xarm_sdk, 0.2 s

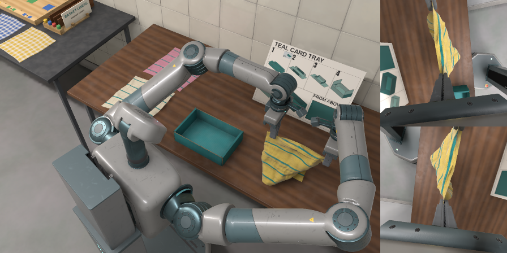R 582 -387 196, 5 1 -100, 97 25 5, 2. L 537 -181 209, 6 0 -100, -98 -20 -6, 2. Base. Camera -228 -602 1257, 41 49 -77, 73 -68 -4
right.set_servo_cartesian([581.9, -387.4, 196.0, 176.9, 0.1, 104.3])
right.set_gripper_position(13)
left.set_servo_cartesian([536.9, -181.4, 208.6, -176.7, -0.4, -78.4])
left.set_gripper_position(15)
base.move(0.0, 0.0, 0.0)

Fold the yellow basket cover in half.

right.set_servo_cartesian([559.3, -384.9, 224.7, 175.5, 0.0, 103.6])
right.set_gripper_position(31)
left.set_servo_cartesian([513.9, -175.2, 238.2, -175.3, 0.0, -77.9])
left.set_gripper_position(35)
base.move(0.0, -0.1, 0.0)
